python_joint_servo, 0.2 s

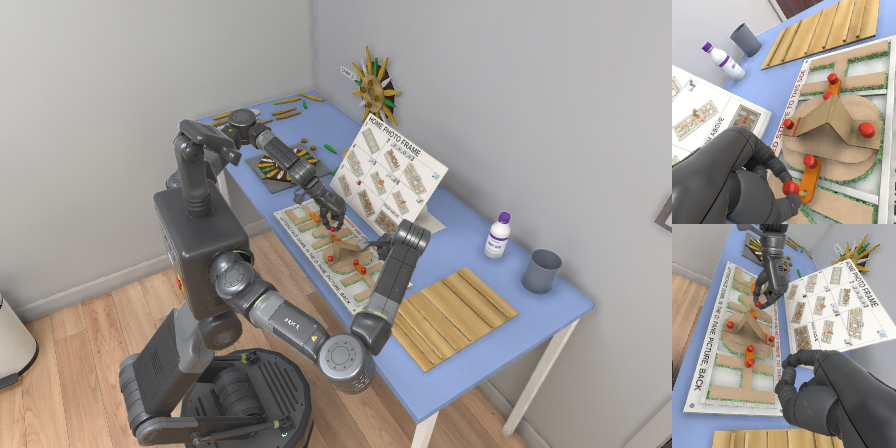R joints 112 75 -88 107 120 -76 -31, 403 -293 203, 0 0 -100, 42 91 0, 0, tips 33 78 94, 29 109 121, 5 40 64, -10 38 59, -22 38 55. L joints 103 40 -101 120 69 -53 45, 428 41 73, 0 1 -100, -71 70 0, 4, tips 15 -33 124, 16 -59 125, 7 -45 63, -10 -43 57, -22 -41 52. Torso joints 275. Base. Camera -135 -930 1068, 38 65 -66, 86 -51 0
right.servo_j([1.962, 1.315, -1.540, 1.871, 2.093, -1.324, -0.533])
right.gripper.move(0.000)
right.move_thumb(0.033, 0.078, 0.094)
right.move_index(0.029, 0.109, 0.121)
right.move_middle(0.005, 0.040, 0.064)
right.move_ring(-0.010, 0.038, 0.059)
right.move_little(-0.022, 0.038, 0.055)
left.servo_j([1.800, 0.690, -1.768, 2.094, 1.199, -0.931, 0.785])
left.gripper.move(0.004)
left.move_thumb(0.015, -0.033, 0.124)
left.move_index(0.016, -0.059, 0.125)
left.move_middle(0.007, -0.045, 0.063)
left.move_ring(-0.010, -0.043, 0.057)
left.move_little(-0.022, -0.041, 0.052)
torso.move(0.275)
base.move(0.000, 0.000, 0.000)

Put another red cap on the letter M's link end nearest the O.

right.move_index(0.029, 0.109, 0.122)
right.move_ring(-0.010, 0.037, 0.059)
left.servo_j([1.788, 0.689, -1.771, 2.097, 1.177, -0.926, 0.796])
left.gripper.move(0.000)
left.move_thumb(0.016, -0.041, 0.122)
left.move_index(0.017, -0.050, 0.122)
left.move_ring(-0.010, -0.043, 0.056)
left.move_little(-0.022, -0.041, 0.051)
